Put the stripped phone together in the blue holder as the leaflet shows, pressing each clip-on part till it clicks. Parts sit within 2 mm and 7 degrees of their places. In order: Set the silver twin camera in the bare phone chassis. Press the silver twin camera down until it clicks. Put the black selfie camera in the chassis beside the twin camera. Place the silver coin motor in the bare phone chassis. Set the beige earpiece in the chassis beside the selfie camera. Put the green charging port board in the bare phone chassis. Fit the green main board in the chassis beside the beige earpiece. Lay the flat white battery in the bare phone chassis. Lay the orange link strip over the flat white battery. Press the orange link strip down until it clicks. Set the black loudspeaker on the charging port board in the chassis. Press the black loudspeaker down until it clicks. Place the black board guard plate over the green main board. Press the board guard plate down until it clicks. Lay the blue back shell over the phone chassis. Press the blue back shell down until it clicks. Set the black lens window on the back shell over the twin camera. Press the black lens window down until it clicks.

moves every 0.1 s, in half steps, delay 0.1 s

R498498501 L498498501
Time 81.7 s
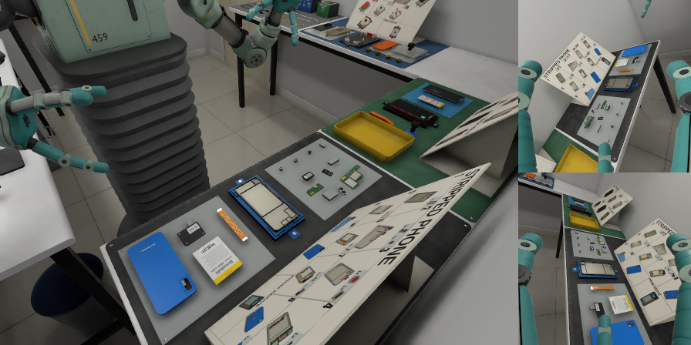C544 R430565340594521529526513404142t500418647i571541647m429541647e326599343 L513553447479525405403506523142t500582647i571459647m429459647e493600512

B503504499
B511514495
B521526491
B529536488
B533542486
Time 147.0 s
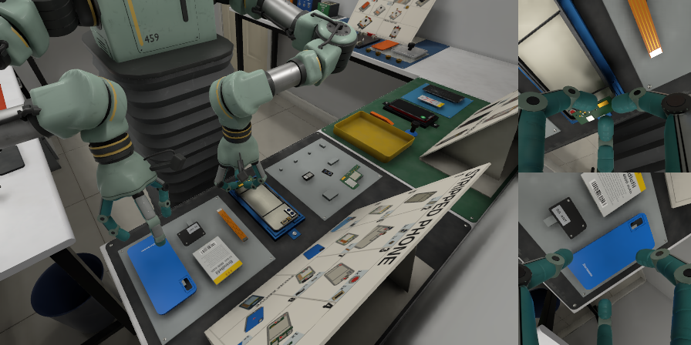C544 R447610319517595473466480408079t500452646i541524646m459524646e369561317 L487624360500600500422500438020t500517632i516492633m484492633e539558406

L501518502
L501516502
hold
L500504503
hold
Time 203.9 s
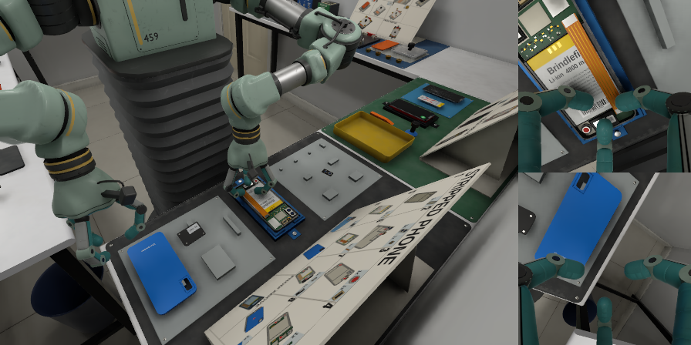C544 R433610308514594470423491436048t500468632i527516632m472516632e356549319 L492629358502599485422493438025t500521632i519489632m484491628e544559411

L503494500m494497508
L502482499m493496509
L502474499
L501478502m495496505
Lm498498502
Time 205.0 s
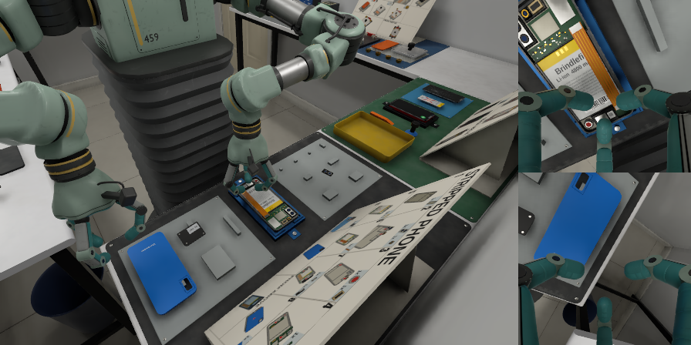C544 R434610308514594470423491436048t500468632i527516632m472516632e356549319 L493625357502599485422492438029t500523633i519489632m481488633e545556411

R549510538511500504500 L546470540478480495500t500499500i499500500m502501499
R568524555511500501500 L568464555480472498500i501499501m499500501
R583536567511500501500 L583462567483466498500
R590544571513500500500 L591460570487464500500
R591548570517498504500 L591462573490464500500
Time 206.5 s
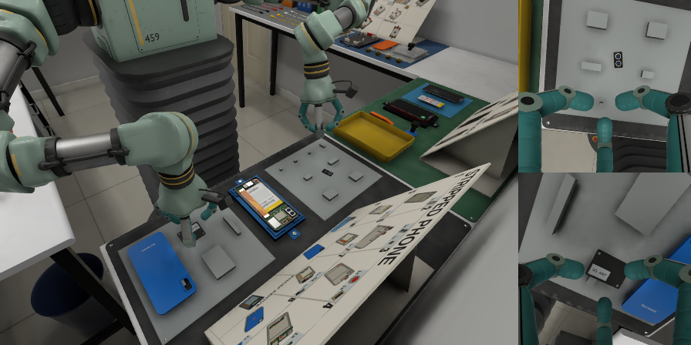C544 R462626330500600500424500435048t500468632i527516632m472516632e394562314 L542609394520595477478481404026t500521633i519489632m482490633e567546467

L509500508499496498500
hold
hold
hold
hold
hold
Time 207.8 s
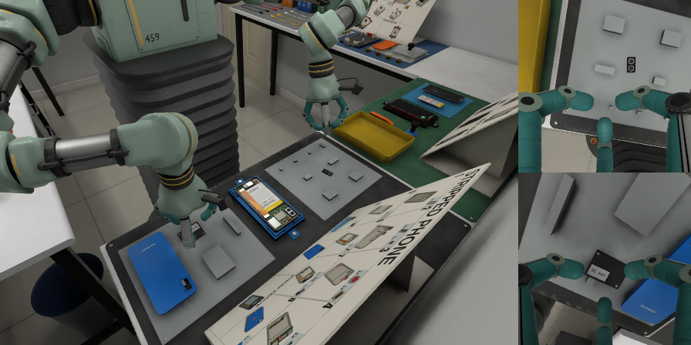C544 R462626329500600500424500435048t500468632i527516632m472516632e393562314 L545610396522595477482481404026t500521633i519489632m482490633e567546470

R503504510492500478500
R505504509491500476500
R502510506493500482500
R501514504
R498516501
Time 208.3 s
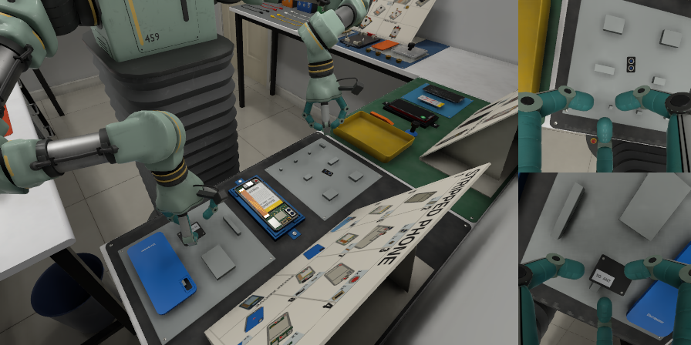C544 R463627331513599495425507435048t500468632i527516632m472516632e388565315 L545610396522595477482481404026t500521633i519489632m482490633e567546470

R500512500
R502508496
R505502493
R506500492
R508500491
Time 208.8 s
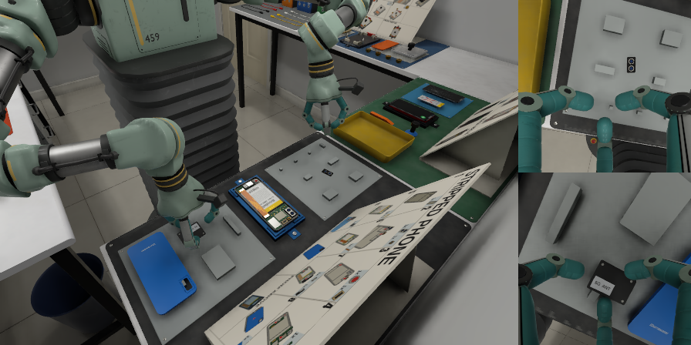C544 R464630330515599495425508435048t500468632i527516632m472516632e387567316 L545610396522595477482481404026t500521633i519489632m482490633e567546470

R507500489
R505498491
R503494495
R502492499
R498486501
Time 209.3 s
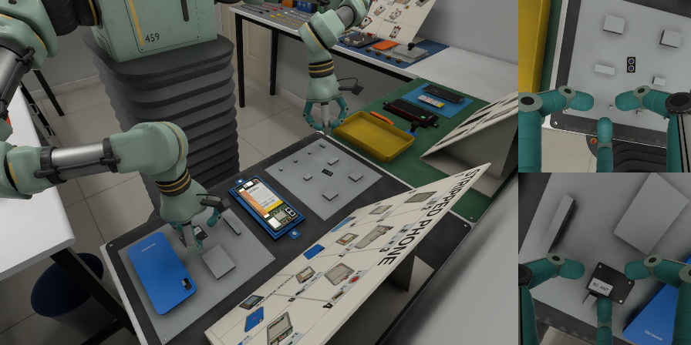C544 R466630328514599495425507435048t500468632i527516632m472516632e388567316 L545610396522595477482481404026t500521633i519489632m482490633e567546470

R495480504501500502500
R493480504504500507500
R488482502505500516500
R487486500508500522500
R489488499509500524500
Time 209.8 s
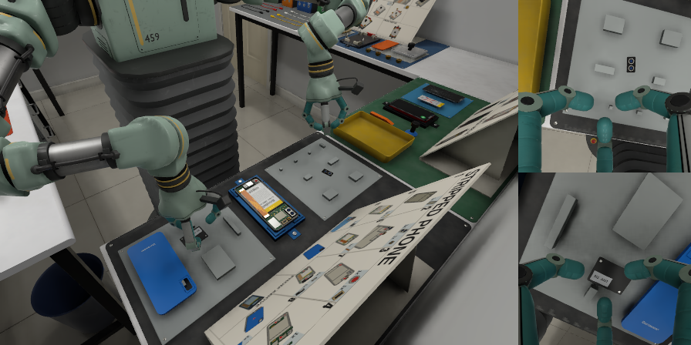C544 R465627328511599496424506435048t500468632i527516632m472516632e390565315 L545610396522595477482481404026t500521633i519489632m482490633e567546470

R492492499
R494494499502500509500
hold
hold
hold
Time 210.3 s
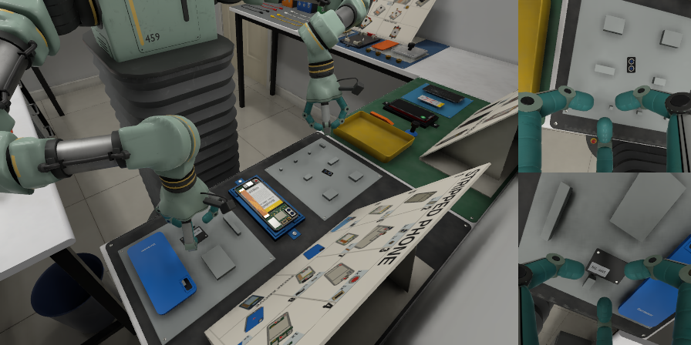C544 R463626328500600500424500435048t500468632i527516632m472516632e394561314 L545610396522595477482481404026t500521633i519489632m482490633e567546470

hold
R500510500500498500500
R502522499500494500500
R502530499
R500528500
R498520501
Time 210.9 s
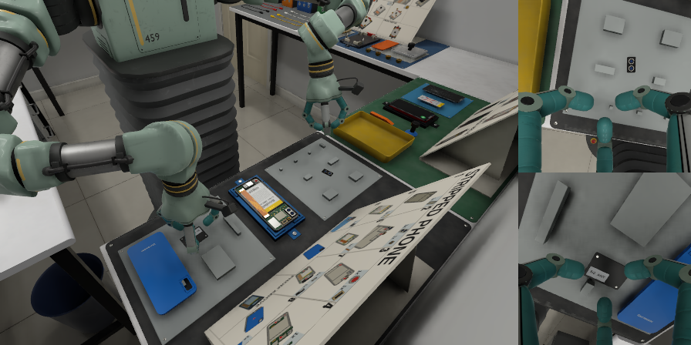C544 R463629328499600500426500433048t500468632i527516632m472516632e395563315 L545610396522595477482481404026t500521633i519489632m482490633e567546470

R498512501
hold
R498500501
hold
hold
Rt500508500i496497500m507496500
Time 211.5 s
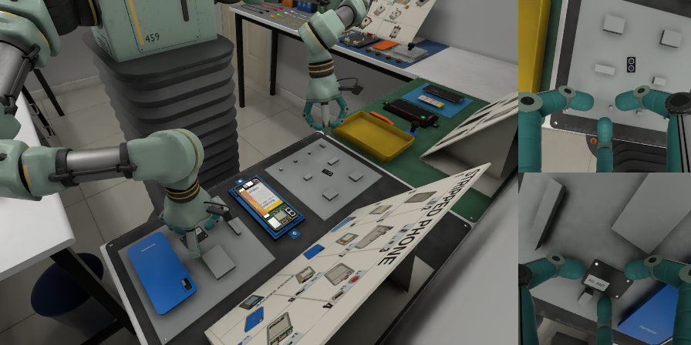C544 R464632328500600500426500433048t500468632i527516632m472516632e395565315 L545610396522595477482481404026t500521633i519489632m482490633e567546470

Rt500510500m509495500
Rm504498500
Rt500500499i499500500
Rt500501499i496498498m502498498
hold
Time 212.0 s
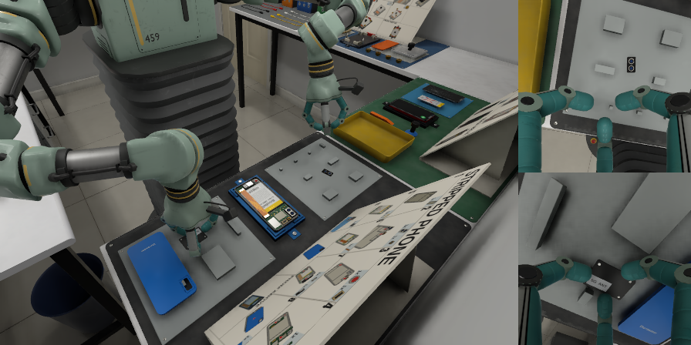C544 R463632328500600500426500433037t500476632i525514633m477513633e395565315 L545610396522595477482481404026t500521633i519489632m482490633e567546470

Rt500501500i497499499
Ri497499499
Rm503500499
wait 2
R498492501
R498486501
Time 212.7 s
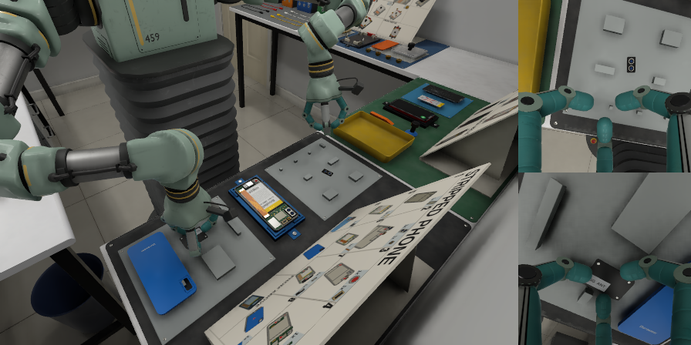C544 R463632328500600500426500433035t500476632i524513632m477512632e395565315 L545610396522595477482481404026t500521633i519489632m482490633e567546470

R498478501
R498472501499500498500
R511466504490500490500e499496498
R526464510482502481500
R555470517478502474500
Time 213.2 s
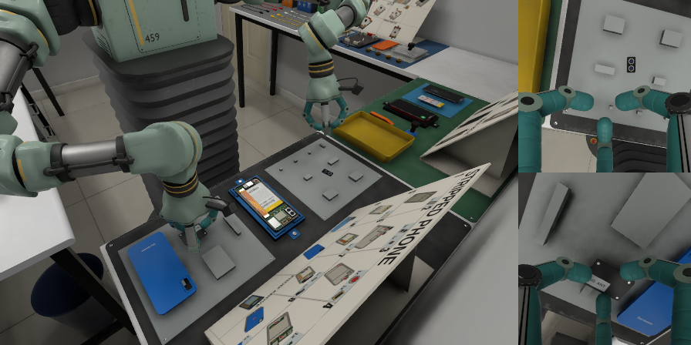C544 R464628327501600498426500433035t500476632i524513632m477512632e395562314 L545610396522595477482481404026t500521633i519489632m482490633e567546470

R582478521479504471500
R606486525483504473500e573510510
R615490527489504478500e590500512
R620490526497504487500e607480513
R618490525506504498500e619476522
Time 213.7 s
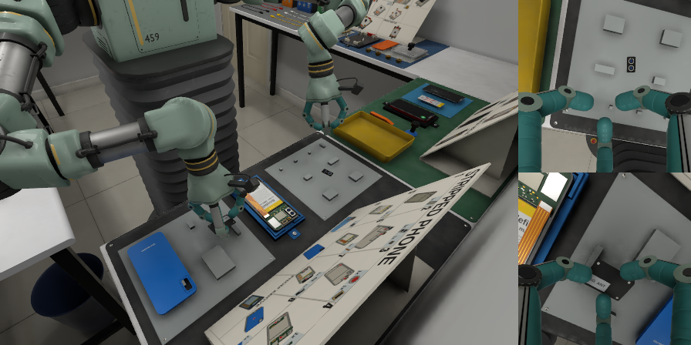C544 R482624331519597485425505434035t500476632i524513632m477512632e405564316 L545610396522595477482481404026t500521633i519489632m482490633e567546470

R619492522513504510500
R611496522519504520500
R589502517521504529500
R564504512521502532500t500501500m502499500
R533504506515502524500i499500500m502499500
